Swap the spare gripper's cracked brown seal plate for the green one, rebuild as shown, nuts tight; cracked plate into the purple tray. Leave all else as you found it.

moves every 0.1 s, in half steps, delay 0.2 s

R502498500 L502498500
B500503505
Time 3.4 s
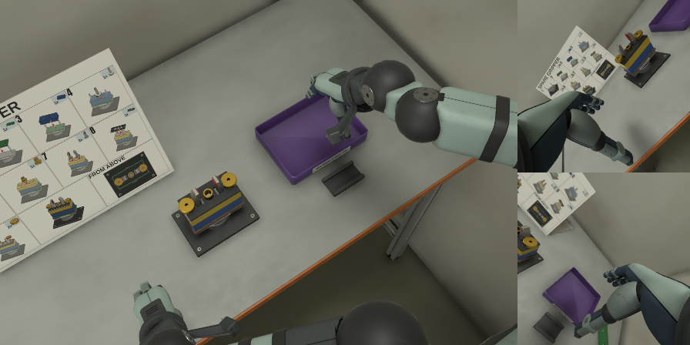C564 R517691370499600500446499584081t513490603i518589604m503590605r489590602e595640318 L450715290501600500555500416081t513510603i518411604m503411605r489410602e521638265

R504500497 B501509519
L499500496 B502518537
B502525551
B502530560
B503530561
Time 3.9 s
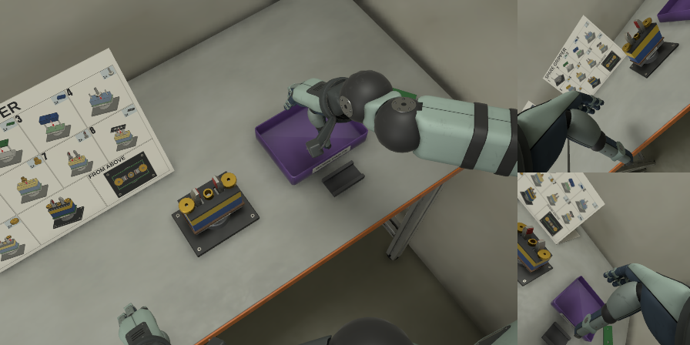C564 R500691360499600500438499578081t513490603i518589604m503590605r489590602e581640315 L441715274500600500563500422081t513510603i518411604m503411605r489410602e513638256

B503528555
B502522544
B501513528
hold
hold
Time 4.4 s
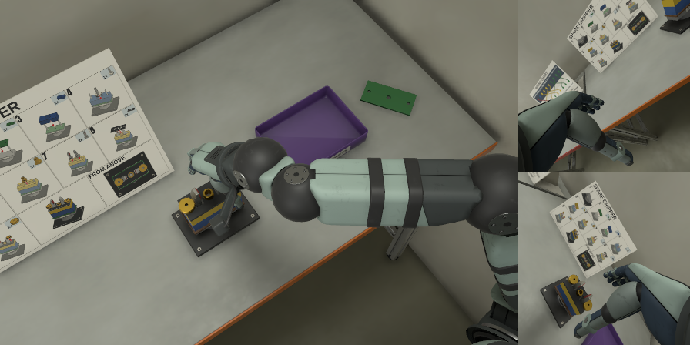C564 R468691334500600501425499566081t513490603i518589604m503590605r489590602e558640307 L426716239501600501576500435081t513510603i518411604m503411605r489410602e501638236

hold
hold
hold
hold
hold
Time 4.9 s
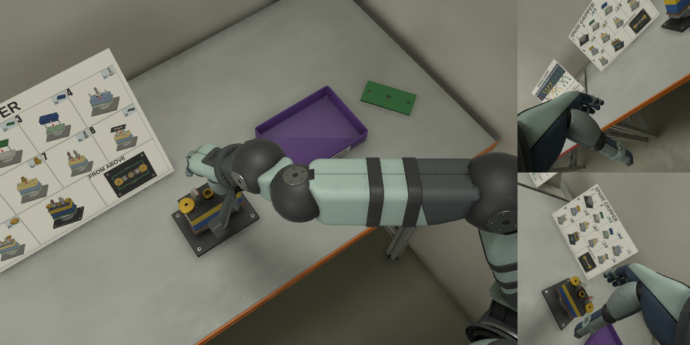C564 R469691335499600500425499566081t513490603i518589604m503590605r489590602e557640307 L427715240501600500576500435081t513510603i518411604m503411605r489410602e501638236

hold
hold
hold
R503486504500504500500t500502501i500498501m500498500r500498500
R504476510500510500500t500505501i500494501m500494500r500494500
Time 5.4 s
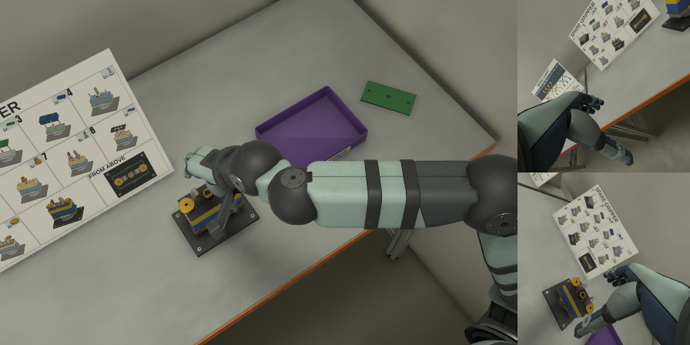C564 R469691335499600500425499566081t513490603i518589604m503590605r489590602e557640307 L427715240501600500576500435081t513510603i518411604m503411605r489410602e501638236

R505478521500520500500t500509501i500491501m500491500r500491500
R509488533500528500500t500510500i500490500m500490500r500490500
R510512539500534500500t500511500i500491500m500489500r500490500
R509538541500536500500t500510500i500490500m500489500r500490500
R510570547500542500500t500511500i500490500m500489500r500489500
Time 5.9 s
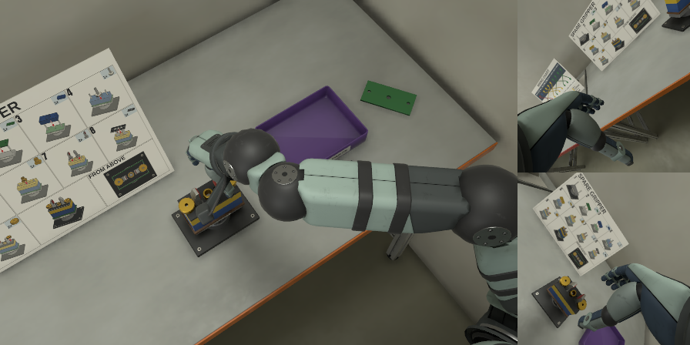C564 R470688342500600500440500580062t513502604i518576605m503577605r490577602e553641304 L427715240501600500576500435081t513510603i518411604m503411605r489410602e501638236

R512592549500546500500i500497500m500499500r500494500
R511594547502542500500t502527495i500487498m500494499r500495500
R511580541502536500500t499500500i500498500m500497500r500499500
R508558527500524500500t500505500i500495500m500496500r500499500
R506536513500514500500t499490501i500504500m500499500r500499500
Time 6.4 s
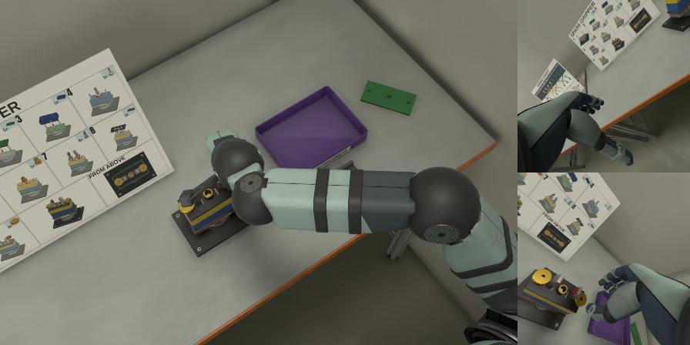C564 R472710355500600500475500597028t513523603i518562605m503566605r490567602e542650309 L426715240501600500576500435081t513510603i518411604m503411605r489410602e501638236

R505516505i500502500
R504504501
hold
hold
hold
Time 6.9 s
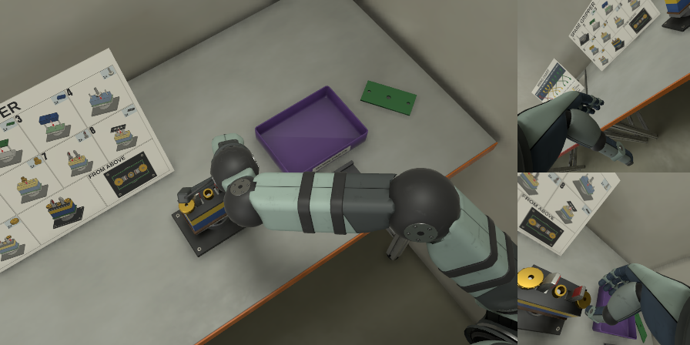C564 R472715357500600500481500598039t512513604i518565605m503565605r490566602e540653310 L427715240501600500576500435081t513510603i518411604m503411605r489410602e501638236

hold
hold
R506496499
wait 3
R505506495
R509516493502502502500
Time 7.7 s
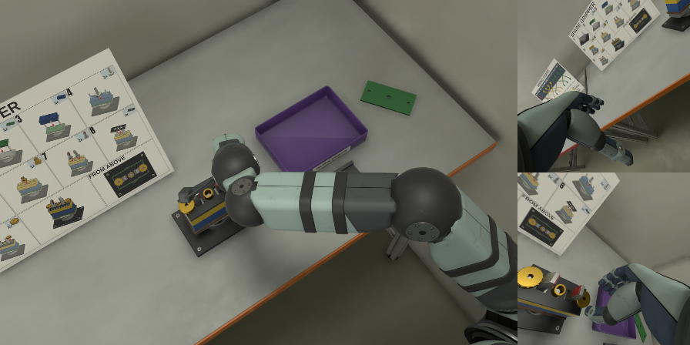C564 R472715357500600500481500598039t512513604i518565605m503565605r490566602e540652310 L427715240501600500576500435081t513510603i518411604m503411605r489410602e501638236

R507528495
R506536497
R504534499
R502524500
hold
